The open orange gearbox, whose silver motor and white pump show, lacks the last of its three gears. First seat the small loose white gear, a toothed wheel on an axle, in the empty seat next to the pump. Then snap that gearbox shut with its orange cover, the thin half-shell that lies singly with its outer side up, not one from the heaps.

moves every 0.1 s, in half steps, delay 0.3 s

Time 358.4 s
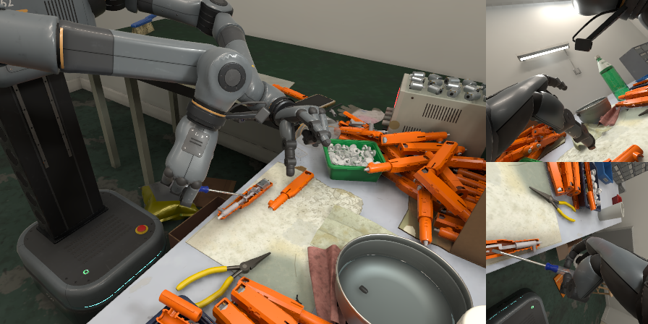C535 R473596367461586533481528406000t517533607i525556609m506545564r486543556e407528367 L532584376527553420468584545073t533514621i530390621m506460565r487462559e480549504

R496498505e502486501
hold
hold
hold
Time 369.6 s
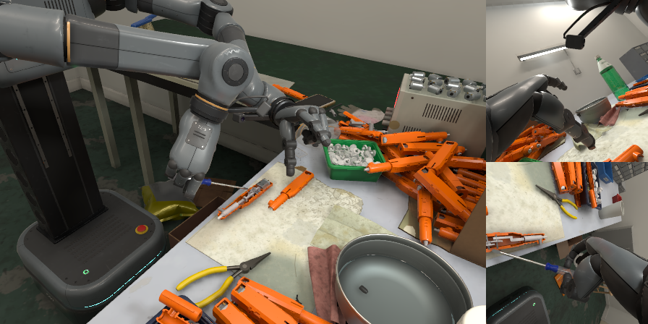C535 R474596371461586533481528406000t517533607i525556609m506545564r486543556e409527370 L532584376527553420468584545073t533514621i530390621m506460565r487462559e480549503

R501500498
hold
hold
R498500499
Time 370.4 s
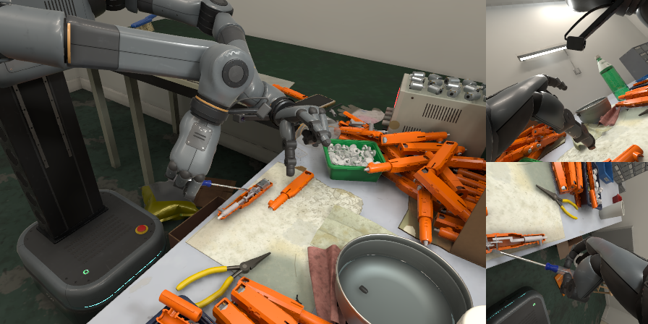C535 R474596371461586533481528406000t517533607i525556609m506545564r486543556e408527370 L532584376527553420468584545073t533514621i530390621m506460565r487462559e480549503

hold
hold
hold
R498500499
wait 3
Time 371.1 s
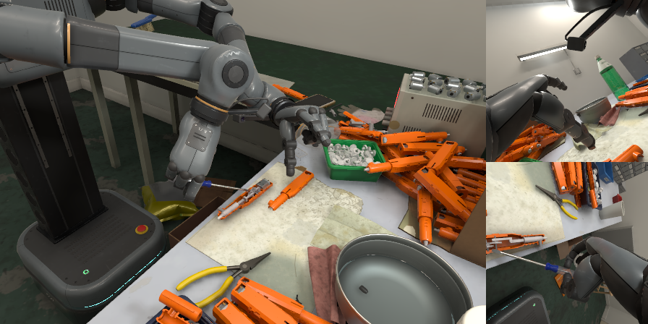C535 R474596371461586533481528406000t517533607i525556609m506545564r486543556e408527370 L532584376527553420468584545073t533514621i530390621m506460565r487462559e480549503

hold
R499500497
hold
hold
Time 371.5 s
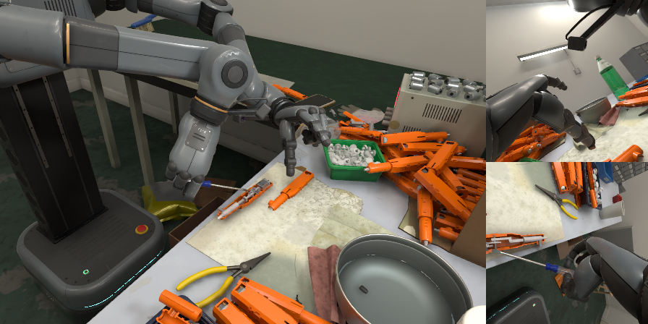C535 R474596371461586533481528406000t517533607i525556609m506545564r486543556e408527369 L532584376527553420468584545073t533514621i530390621m506460565r487462559e480549503

hold
R500498500
R500496500
R500496500
R500496500
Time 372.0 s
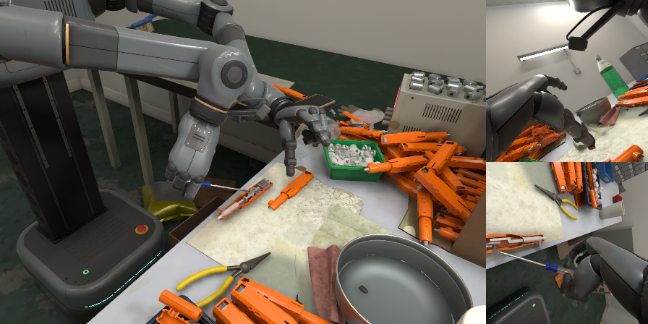C535 R474596370461586533481528406000t517533607i525556609m506545564r486543556e408527369 L532584376527553420468584545073t533514621i530390621m506460565r487462559e480549503

R498496499
R496496499
R492496497
R491496495
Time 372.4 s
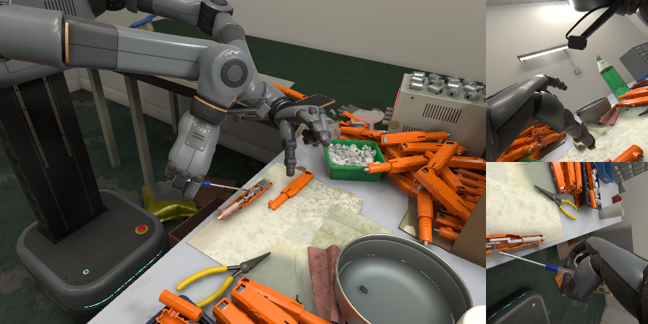C535 R474596370461586533481528406000t517533607i525556609m506545564r486543556e408527369 L532584376527553420468584545073t533514621i530390621m506460565r487462559e480549503

R493498496
R493498496e494490494
hold
R498498499
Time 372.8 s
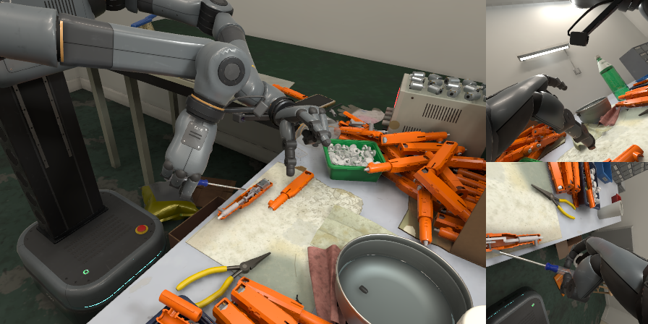C535 R472595369461586533481528406000t517533607i525556609m506545564r486543556e407526367 L532584376527553420468584545073t533514621i530390621m506460565r487462559e480549503

hold
hold
R500486494e503482503
R502472488498498499500e499466504
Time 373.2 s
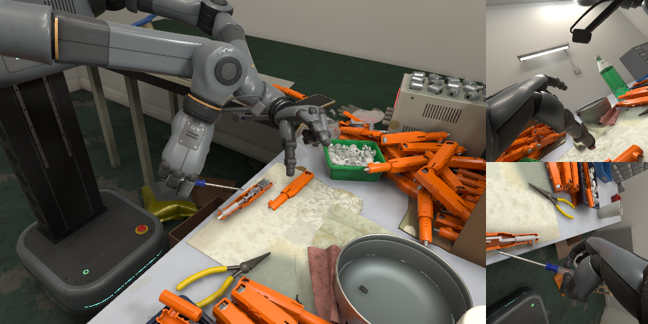C535 R472595369461586533481528406000t517533607i525556609m506545564r486543556e406525366 L532584376527553420468584545073t533514621i530390621m506460565r487462559e480549503

R510470478494494492500
R515482467491490482500
R522492455487486477500
R526498450485484476500
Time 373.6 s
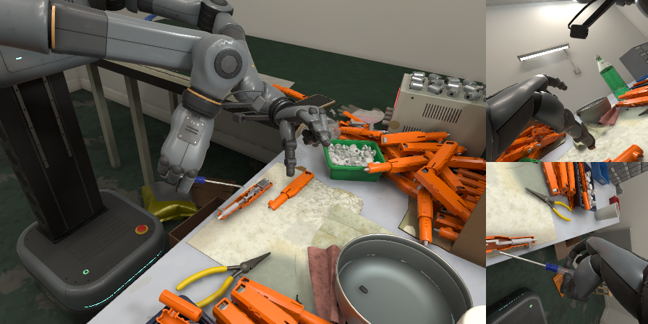C535 R473590366463588530484526405000t517533607i525556609m506545564r486543556e406520366 L532583376527553420468584544073t533514621i530390621m506460565r487462559e480549503

R529504451485482476500
R530510455484482473500
R531518460484484473500
R532524462484484473500
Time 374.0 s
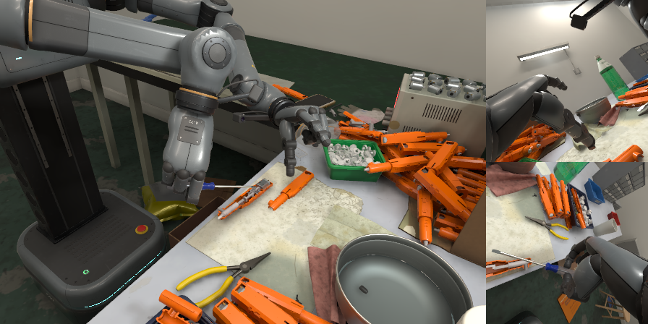C535 R479590355476596517500518402000t517533607i525556609m506545564r486543556e401518361 L532584376527553420468584545073t533514621i530390621m506460565r487462559e480549503

R530528468485484476500
R526534473486486478500
R519540481492492485500
R512542489
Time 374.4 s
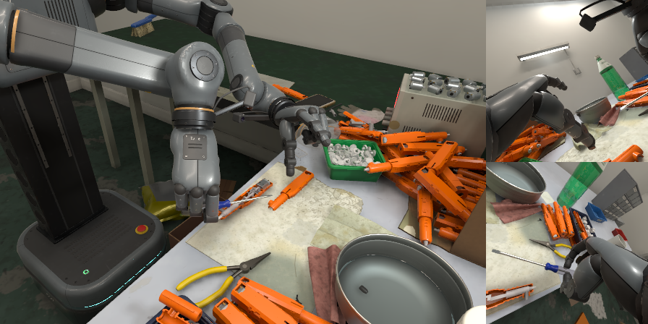C535 R486595347494600504514505401000t517533607i525556609m506545564r486543556e398520358 L532584376527553420468584545073t533514621i530390621m506460565r487462559e480549503

R508528494
hold
hold
hold
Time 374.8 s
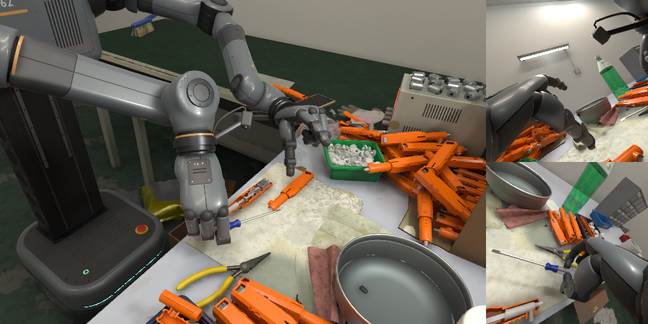C535 R490603343500600501518501402000t517533607i525556609m506545564r486543556e398525358 L532584376527553420468584545073t533514621i530390621m506460565r487462559e480549503

R498510499
R500520500
R500526500
R500522500
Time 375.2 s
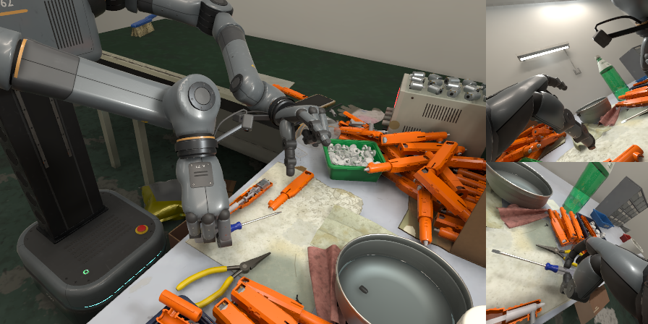C535 R490604343500600500518500402000t517533607i525556609m506545564r486543556e398526358 L532583376527553420468584545073t533514621i530390621m506460565r487462559e480549503

R500514500
hold
hold
hold
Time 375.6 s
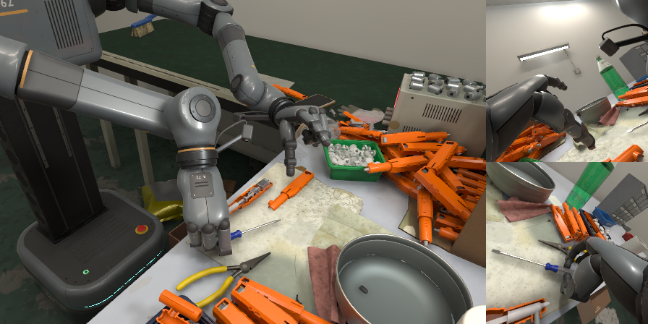C535 R490608343500600500518500402000t517533607i525556609m506545564r486543556e399529358 L532584376527553420468584545073t533514621i530390621m506460565r487462559e480549503

R500500500
R500504500
R500508500
R500508500
R500506500
R500506500
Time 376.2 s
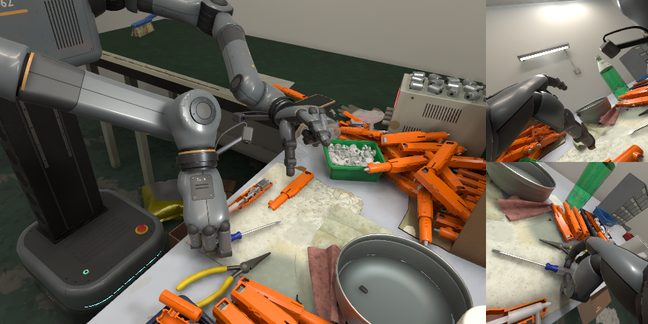C535 R490609343500600501518500402000t517533607i525556609m506545564r486543556e399529358 L532584376527553420468584545073t533514621i530390621m506460565r487462559e480549503

R498508499
R500500500
hold
R500500500
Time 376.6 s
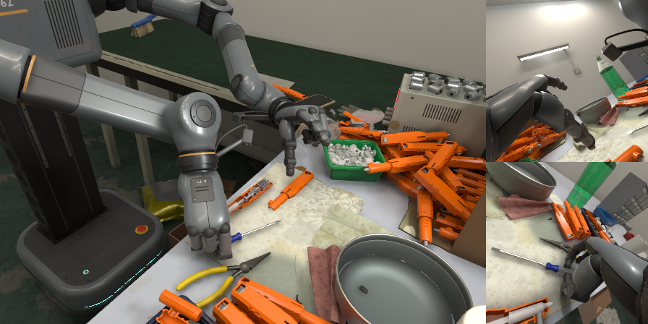C535 R490610343501600500518500402000t517533607i525556608m506545564r486543556e399530358 L532583376527553420468584545073t533514621i530390621m506460565r487462559e480549503

hold
hold
hold
Rt502508497i499491495
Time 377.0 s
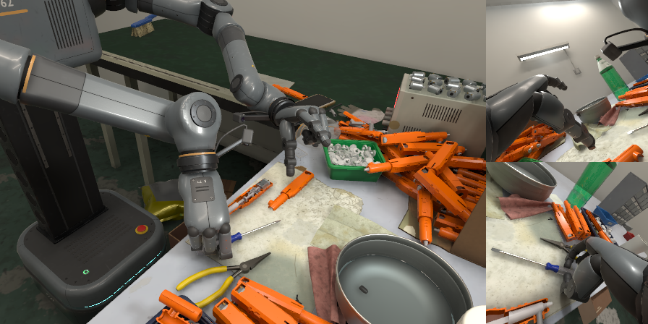C535 R490610344500600501518500402000t517533607i525556608m506545564r486543556e399530358 L532584376527553420468584545073t533514621i530390621m506460565r487462559e480549503

Rt501501499i500498499
Rt500499500i500501500
Rt500498500i500502500
Rt500498500i500502500
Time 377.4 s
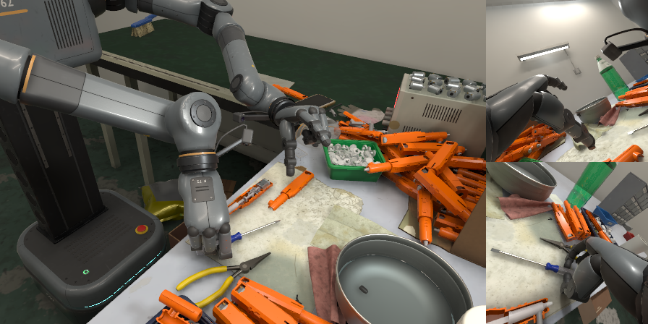C535 R490610344500600500518500402001t517533607i525556609m506545564r486543556e399530358 L532583376527553420468584545073t533514621i530390621m506460565r487462559e480549503

Rt500497500i500503500
Rt500494501i500507500m500499503r500499503
Rt501496500m500499507r500498506
Rt501499500m500498507r500497507
Rm500500506r500499506
Rm500501505r500500504
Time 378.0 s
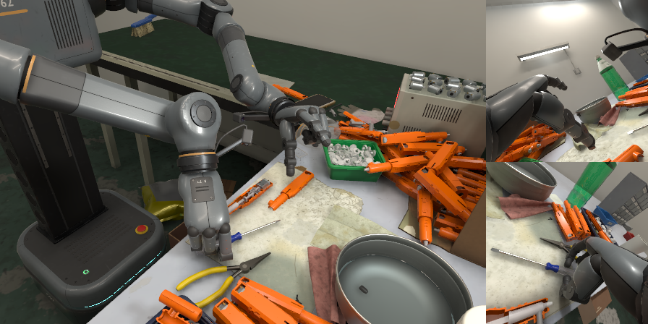C535 R490610344500600500518500402010t517527608i525563609m506544567r487542559e399530358 L532584376527553420468584545073t533514621i530390621m506460565r487462559e480549503

Rr500500503
hold
Rm500500501
hold
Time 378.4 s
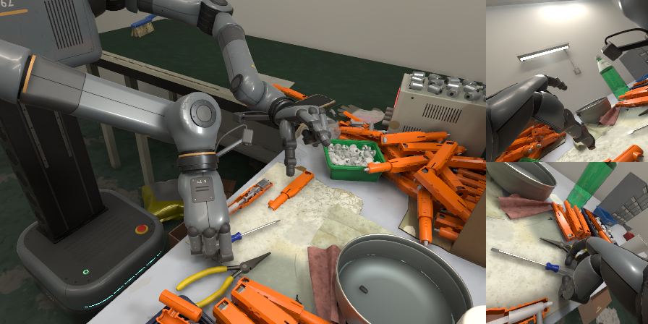C535 R490610344500600500518500402010t517528607i526564609m506544574r487540566e399530358 L532584376527553420468584545073t533514621i530390621m506460565r487462559e480549503

R500496500
R498486499
R498472499
R499458502
R494446500
R479442495
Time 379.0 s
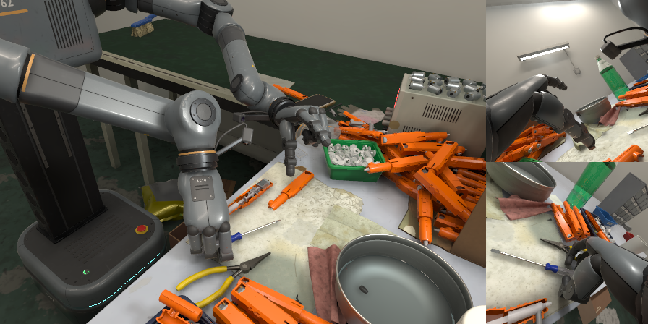C535 R490608343500600500518500402010t517528607i526564609m506544575r487540566e399528358 L532584376527553420468584545073t533514621i530390621m506460565r487462559e480549503

R460444487e463454473
R439450479e441456461
R424458476e428464457
R416464474e420466460
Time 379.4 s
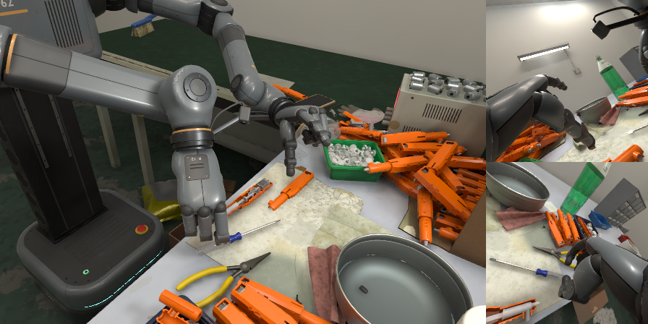C535 R487596343501600500518500402010t517528607i526564609m506544575r487540566e393520353 L532584376527553420468584545073t533514621i530390621m506460565r487462559e480549504

R411466470e415468465
R410464472e411472470
R410464472e408474477
R410466472e408476486
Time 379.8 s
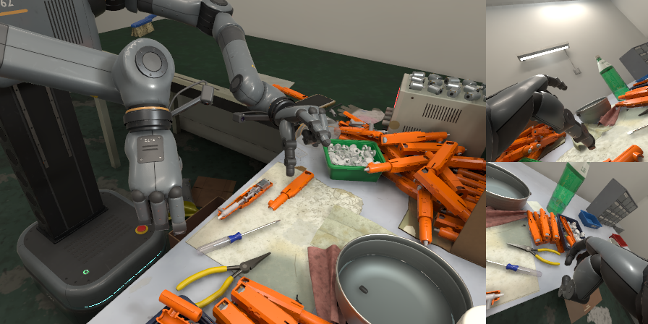C535 R472588338501600500518500402010t517528607i526564609m506544575r487540566e380514346 L532584376527553420468584545073t533514621i530390621m506460565r487462559e480549503

R424472476
R460484487
hold
hold
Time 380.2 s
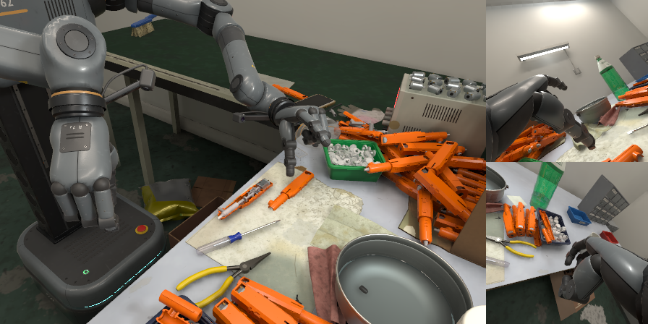C535 R450579331501600500518500402010t517528607i526564609m506544575r487540566e356508340 L532584376527553420468584545073t533514621i530390621m506460565r487462559e480549504

hold
R498500499
hold
Lt499500500i500501500
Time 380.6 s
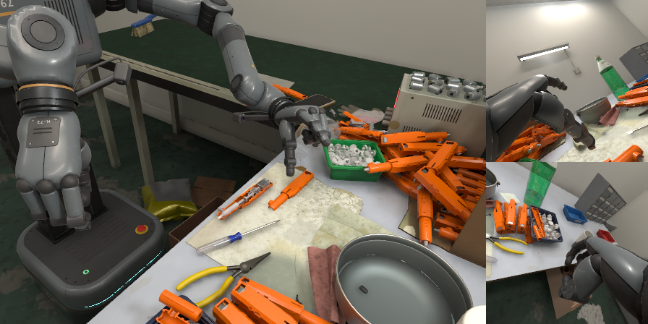C535 R448578330500600500518500402010t517528607i526564609m506544575r487540566e354507340 L533584376527553420468584545073t533514621i530390621m506460565r487462559e480549504

Lt495500501i500502502m500499503r500500501
Lt490499501i500504503m500499505r500499503
Lt486499501i499506503m500497508r500498506
Li499504501m500498507r500498506
